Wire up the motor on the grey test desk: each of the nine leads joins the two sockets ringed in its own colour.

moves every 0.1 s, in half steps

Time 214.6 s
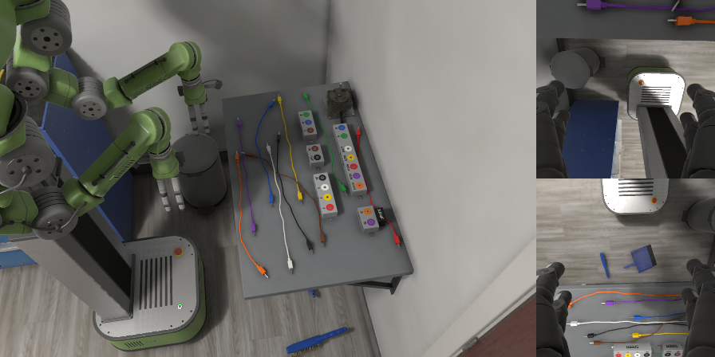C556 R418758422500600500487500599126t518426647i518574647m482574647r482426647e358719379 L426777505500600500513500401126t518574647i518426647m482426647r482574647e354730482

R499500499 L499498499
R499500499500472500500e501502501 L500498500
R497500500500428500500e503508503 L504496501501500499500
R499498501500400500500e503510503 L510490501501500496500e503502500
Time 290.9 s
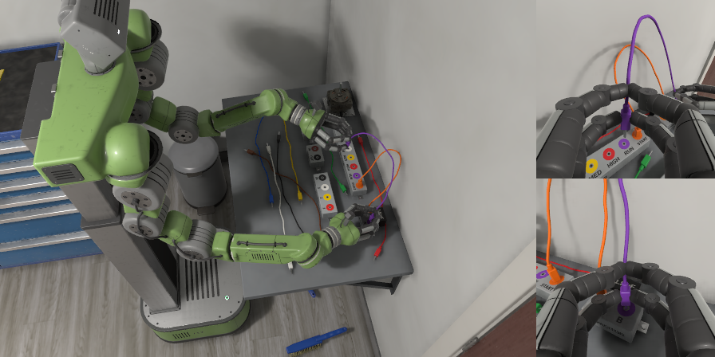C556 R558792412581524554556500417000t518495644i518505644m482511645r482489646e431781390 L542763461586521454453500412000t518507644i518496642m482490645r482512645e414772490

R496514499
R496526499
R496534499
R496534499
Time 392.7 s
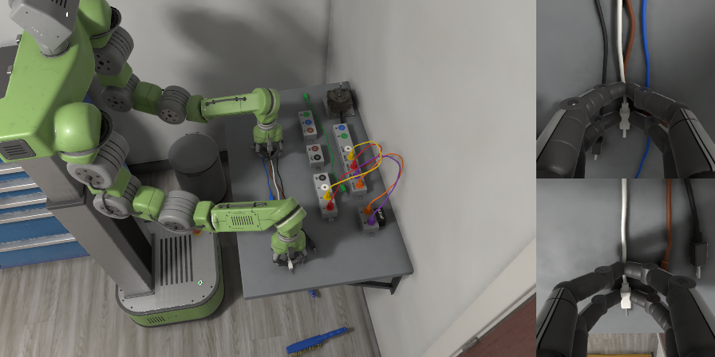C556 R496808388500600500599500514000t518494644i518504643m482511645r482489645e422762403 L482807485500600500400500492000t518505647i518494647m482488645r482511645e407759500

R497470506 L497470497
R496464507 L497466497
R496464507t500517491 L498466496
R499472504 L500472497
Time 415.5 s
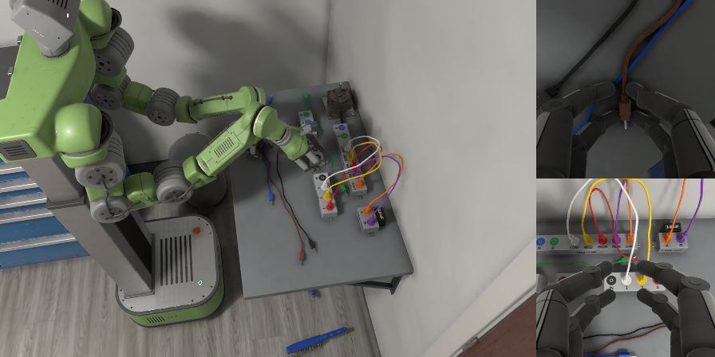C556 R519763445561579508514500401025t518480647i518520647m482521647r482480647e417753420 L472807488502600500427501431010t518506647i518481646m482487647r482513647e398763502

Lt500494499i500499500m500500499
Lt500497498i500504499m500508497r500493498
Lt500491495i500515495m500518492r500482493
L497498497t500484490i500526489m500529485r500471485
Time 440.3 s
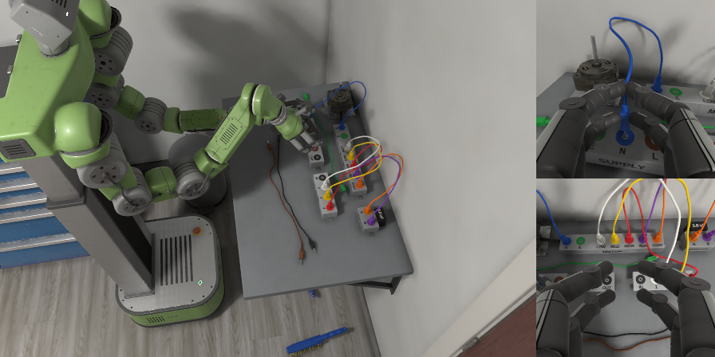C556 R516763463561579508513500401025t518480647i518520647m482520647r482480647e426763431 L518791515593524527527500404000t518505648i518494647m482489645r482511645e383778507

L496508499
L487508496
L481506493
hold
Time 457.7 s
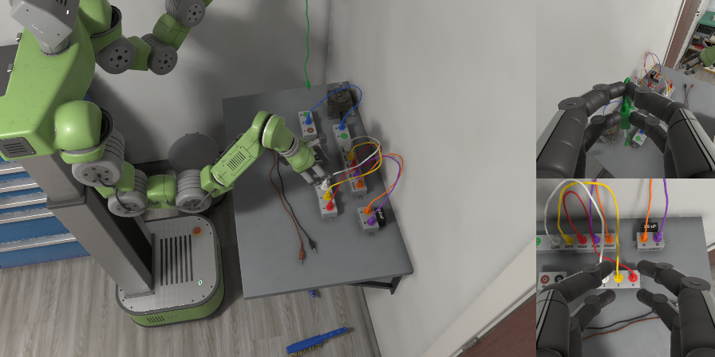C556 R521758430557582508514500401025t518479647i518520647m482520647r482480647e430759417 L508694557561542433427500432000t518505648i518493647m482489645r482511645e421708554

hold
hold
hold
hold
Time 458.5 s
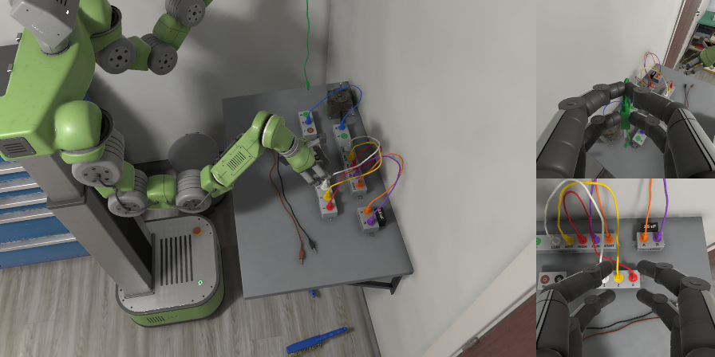C556 R521758430557582508514500401025t518479647i518520647m482520647r482480647e430759417 L508694557561542433427500432000t518503647i518494647m482489645r482511645e421708554

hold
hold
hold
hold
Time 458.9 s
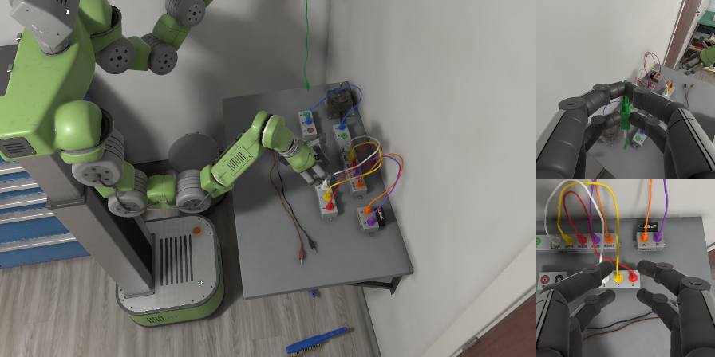C556 R521758430557582508514500401025t518479647i518520647m482520647r482480647e430759417 L508694557561542433427500432000t518503647i518494647m482489645r482511645e421708554

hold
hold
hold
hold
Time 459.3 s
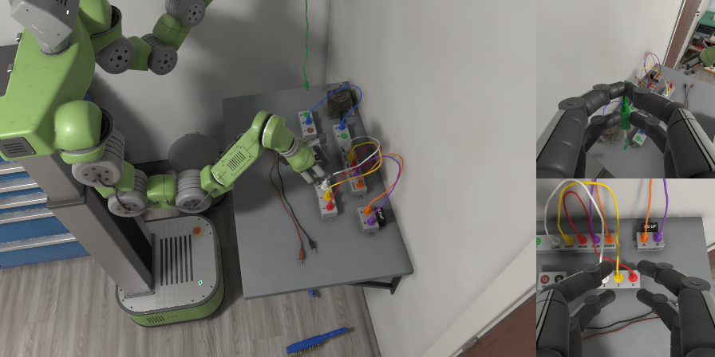C556 R521758430557582508514500401025t518479647i518520647m482520647r482480647e430759417 L508694557561542433427500432000t518503647i518494647m482489645r482511645e421708554

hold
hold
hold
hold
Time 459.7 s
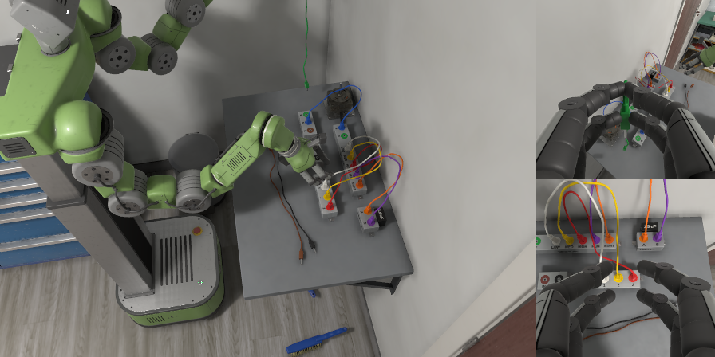C556 R521758430557582508514500401025t518479647i518520647m482520647r482480647e430759417 L508694557561542433427500432000t518503647i518494647m482489645r482511645e421708554

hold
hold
L497498494
L494498489
L490500482
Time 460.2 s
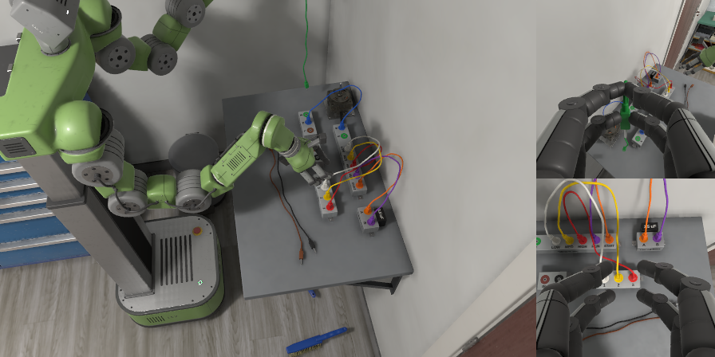C556 R521758430557582508514500401025t518479647i518520647m482520647r482480647e430759417 L508694556561542433427500432000t518503647i518494647m482489645r482511645e421709554

L479500464501504499500
L470500444501506499500
L461502428500508500500
L455502416500510500500
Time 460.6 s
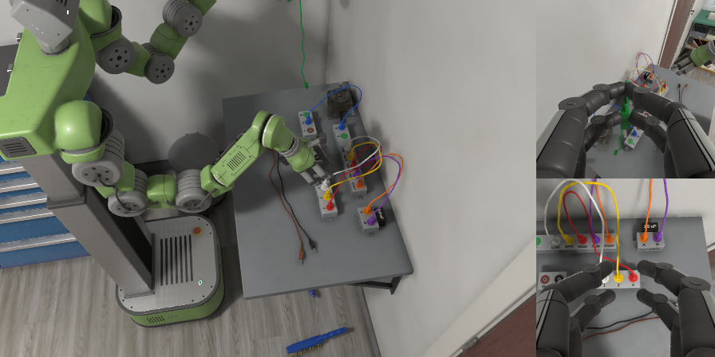C556 R521758430557582508514500401025t518479647i518520647m482520647r482480647e430759417 L502694546560542432424501435000t518503647i518494647m482489645r482511645e418714548

L453504412500510500500
Re503498500 L455504411499510501500e483538459
L455504411499510501500
L453504412501510501500
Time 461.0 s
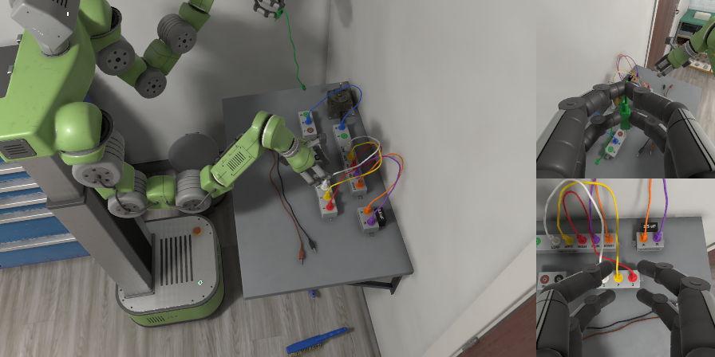C556 R521758430556582508514500401025t518479647i518520647m482520647r482480647e430759417 L493696527555542428421501439000t518503647i518494647m482489645r482511645e413722539

L452502411501510501500
L452504411499510501500
L452504411499510501500
L452504414500510500500
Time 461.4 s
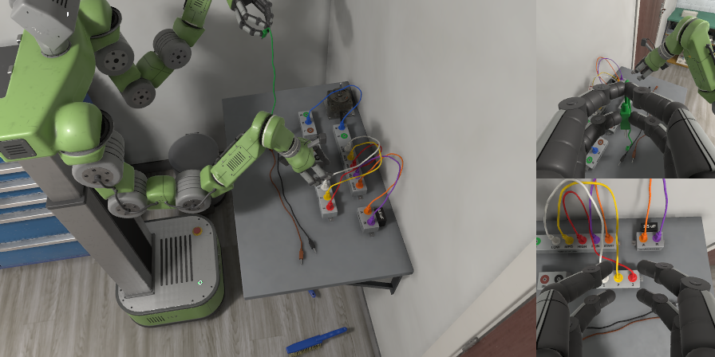C556 R521758430557582508514500401025t518479647i518520647m482520647r482480647e430759417 L483697508551542425417500444000t518503647i518494647m482489645r482511645e409730530

L454506415500510500500
L455506414500512500500
L453504412499512501500
L452506414499510501500
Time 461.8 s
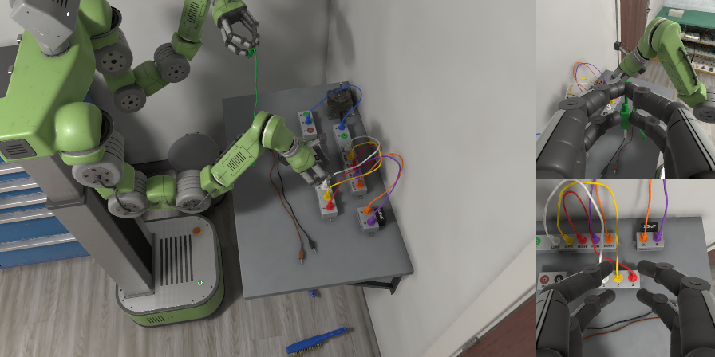C556 R521758430557582508514500401025t518479647i518520647m482520647r482480647e430759417 L473698489546542422413501450000t518503647i518494647m482489645r482511645e408737523

L454516415500510500500
L458530422500510500500
L467554442500510500500
R497498500 L479576464501510501500
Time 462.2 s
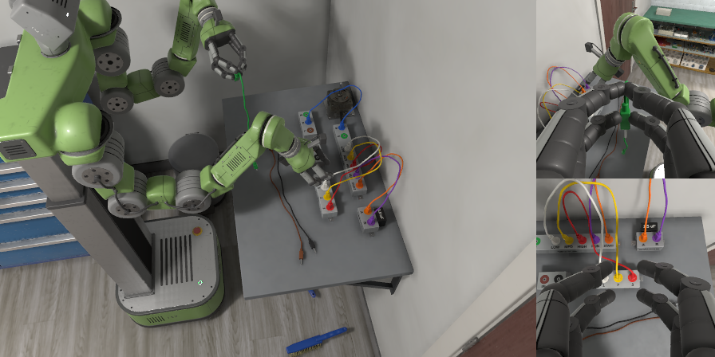C556 R521758430557582508514500401025t518479647i518520647m482520647r482480647e430759417 L465705473541542419411501455000t518503647i518494647m482489645r482511645e403746515

L490586485500510503500
L497584497499508501500
L499562501500506500500
L500540503
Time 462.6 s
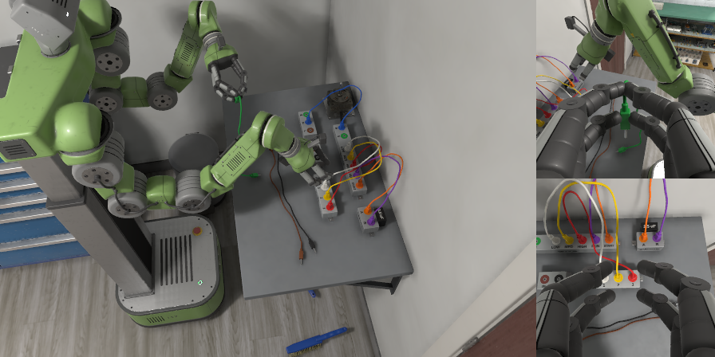C556 R521758430556582508514500401025t518479647i518520647m482520647r482480647e430759417 L464722471536542417408500460000t518503647i518494647m482489645r482511645e396757513

L507536513500496497500
L518546528498486496500
L534554546496478496500
L549560559496474496500
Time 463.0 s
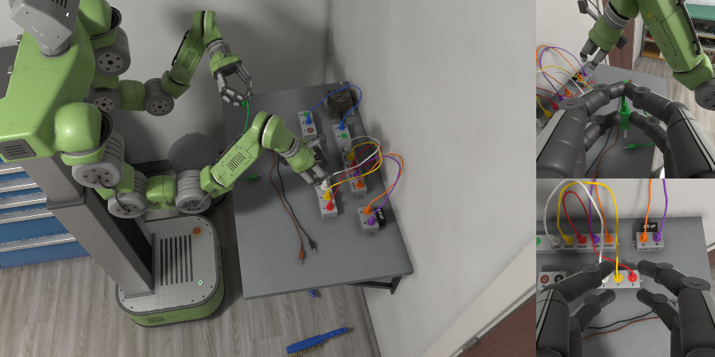C556 R521758430557582508514500401025t518479647i518520647m482520647r482480647e430759417 L468732477544540420412502452000t518503647i518494647m482489645r482511645e391764513

L559560566496472493500
L566556567497470492500
L569550567497468492500
L569544567496468493500
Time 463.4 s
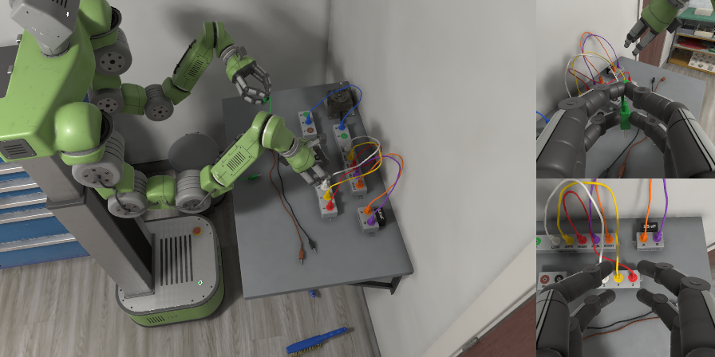C556 R521758430557582508514500401025t518479647i518520647m482520647r482480647e430759417 L483744492562535430424504435000t518503647i518494647m482489645r482511645e388771514

L570544569496468493500
L570542569497470492500
L571544567497470492500
L570548566496468493500
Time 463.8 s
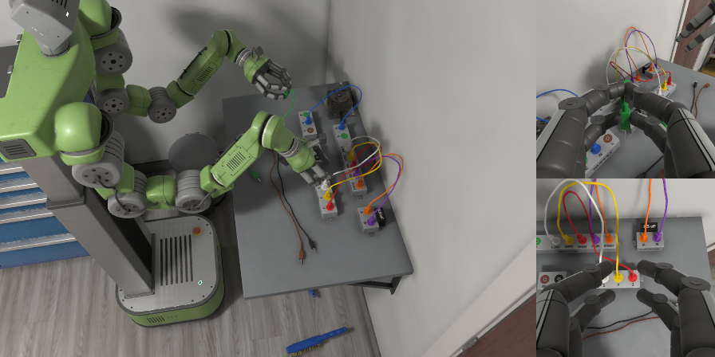C556 R521758430557582508514500401025t518479647i518520647m482520647r482480647e430759417 L499754507578529444440505420000t518503647i518494647m482489645r482511645e390775516

L567556563496468493500
L561564558497468492500
L554576548495468490500
L542586537496470493500
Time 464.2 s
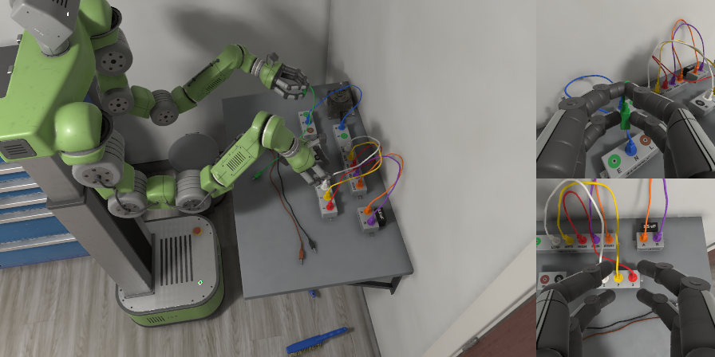C556 R521758430557582508514500401025t518479647i518520647m482520647r482480647e430759417 L513768520590523462460505408000t518503647i518494647m482489645r482511645e390779516

L526582522497480494500
L514572508
L504550501
L500530500500498500500
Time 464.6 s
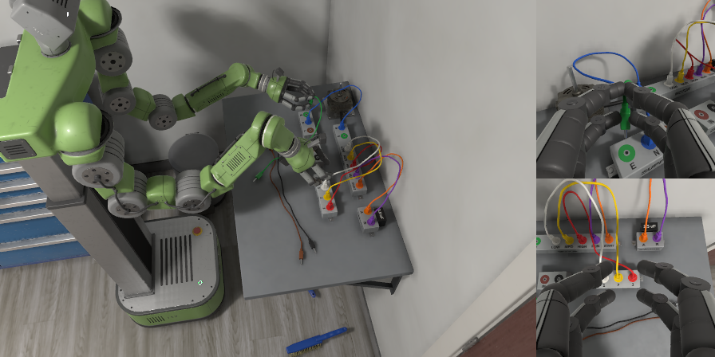C556 R521758430557582508514500401025t518479647i518520647m482520647r482480647e430759417 L518784524593521470468504405000t518503647i518494647m482489645r482511645e388783515

L499512499
hold
L499498499
hold
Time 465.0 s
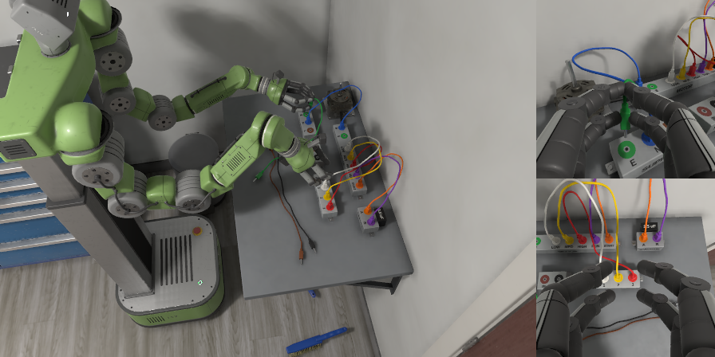C556 R521758430557582508514500401025t518479647i518520647m482520647r482480647e430759417 L518785524593521470469504405000t518503647i518494647m482489645r482511645e388783514

hold
hold
hold
L499498501
hold
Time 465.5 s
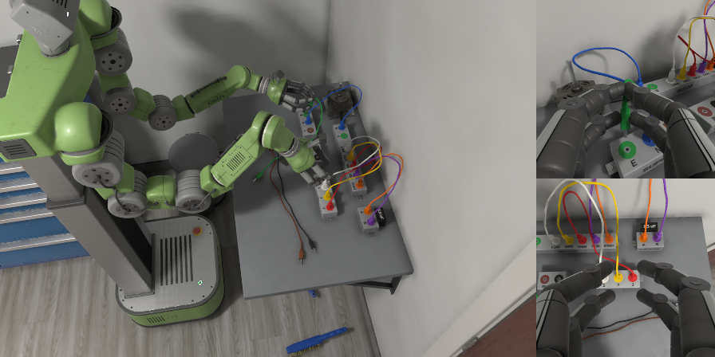C556 R521758430557582508514500401025t518479647i518520647m482520647r482480647e430759417 L518785524593521470469504405000t518503647i518494647m482489645r482511645e388783515

hold
hold
L493510499
L487522499
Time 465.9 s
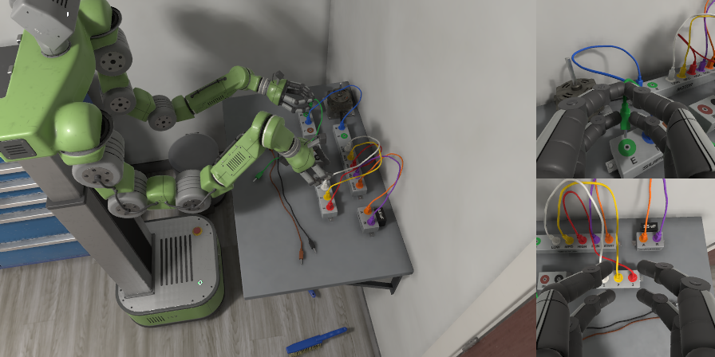C556 R521758430557582508514500401025t518479647i518520647m482520647r482480647e430759417 L517787524593521470469504405000t518503647i518494647m482489645r482511645e388783514

L489524500
L494518500
L497514500
L499510499
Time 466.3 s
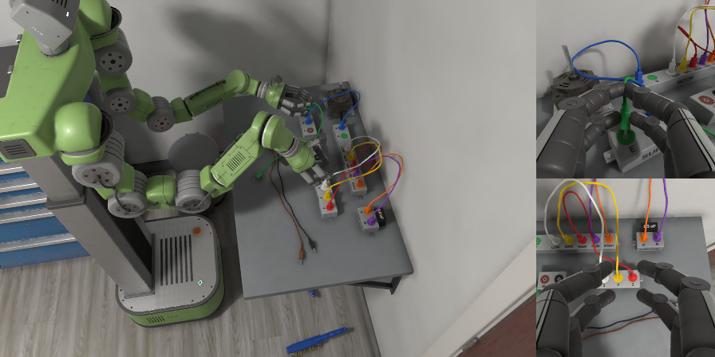C556 R521758430557582508514500401025t518479647i518520647m482520647r482480647e430759417 L516791524593521470469504405000t518503647i518494647m482489645r482511645e386784514

L497506500
L494506500
L489506503
L483504503
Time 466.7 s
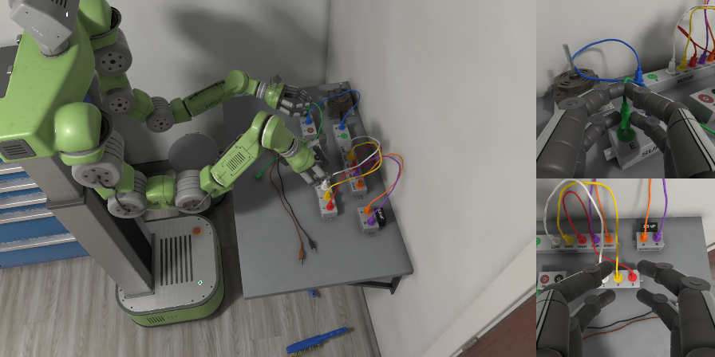C556 R521758430557582508514500401025t518479647i518520647m482520647r482480647e430759417 L515791524593520470469504405000t518503647i518494647m482489645r482511645e386784514

L486504503
hold
hold
hold
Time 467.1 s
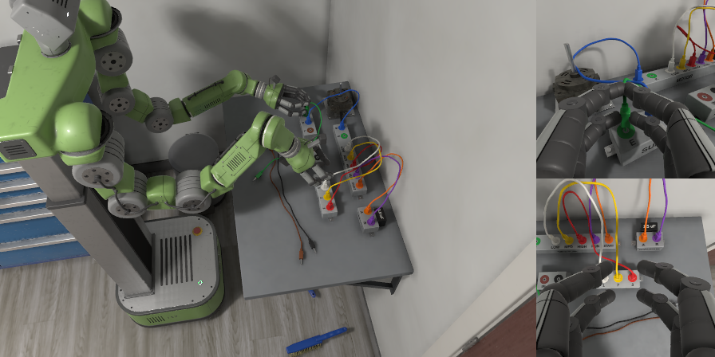C556 R521758430557582508514500401025t518479647i518520647m482520647r482480647e430759417 L515791525593520470469504405000t518503647i518494647m482489645r482511645e385784514

hold
hold
L494516500
L494528500
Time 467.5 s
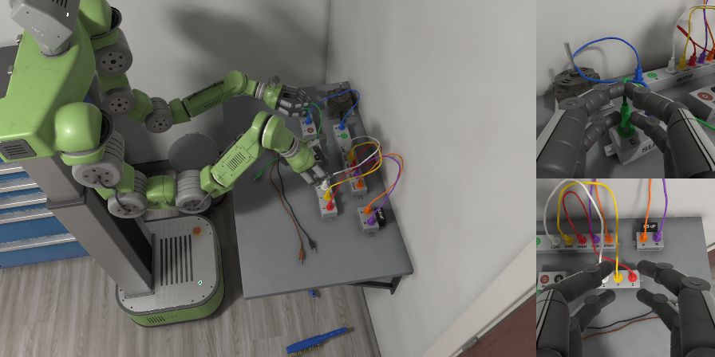C556 R521758430557582508514500401025t518479647i518520647m482520647r482480647e430759417 L514793525593520470469504405000t518503647i518494647m482489645r482511645e385785514

L494536500
L494536500
L494538500
L496532499
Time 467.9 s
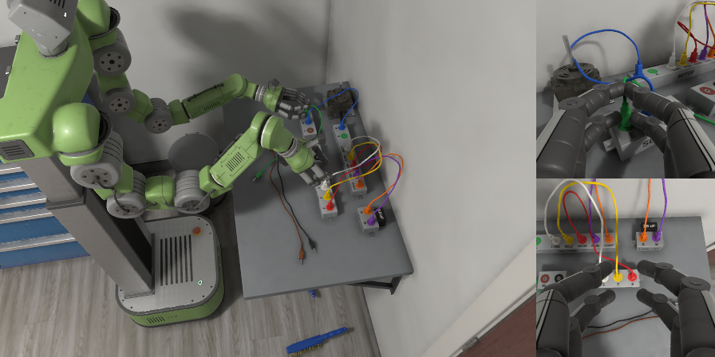C556 R521757429557582508514500401025t518479647i518520647m482520647r482480647e430759417 L514795525594518470469505405000t518503647i518493647m482489645r482511645e385785514

L497532500
L497532500
hold
hold
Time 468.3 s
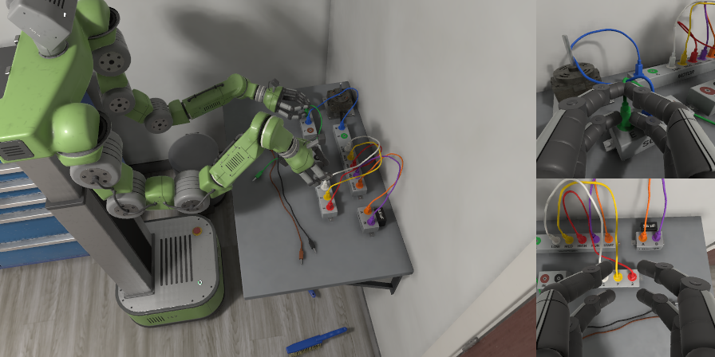C556 R521757429557582508514500401025t518479647i518520647m482520647r482480647e430759417 L514795525594518470469505405000t518503647i518493647m482489645r482511645e385785514

L496512499
L496496499
L497494500
hold
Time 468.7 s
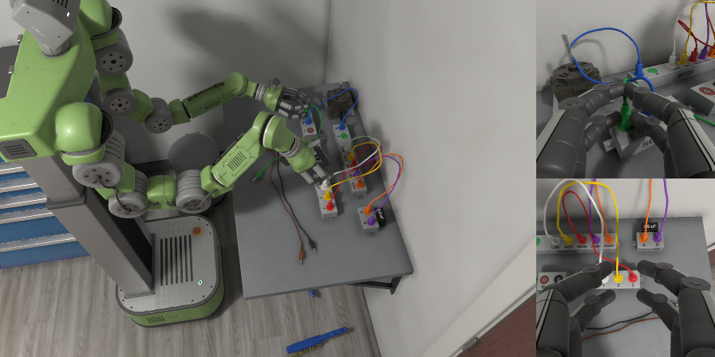C556 R522758430556582508514500401025t518479647i518520647m482520647r482480647e430759417 L514794525593521470469504405000t518503647i518494647m482489645r482511645e384785513

hold
hold
R483506509499494504500 Lt500476485i500534478m500529483r500471483
R470518524495488509500 L496498499t500484490i500524486m500522489r500478489
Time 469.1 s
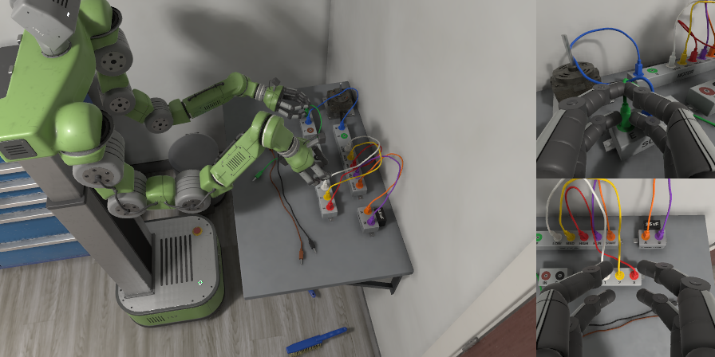C556 R519759431554583509517500401025t518479647i518520647m482520647r482480647e430759417 L514794525593520470469504405000t518503647i518493647m482489645r482511645e384785513

R452528537491480516500 Lt500501496i500505495m500506497r500494497
R441534546489474520500 Lt500513499i500490499m500494501r500505501
R436540550488472522500 Lt500514500i500487500m500493501r500507501
R435542552487472523500e468482514 Li500486502m500493501r500507501e501502501
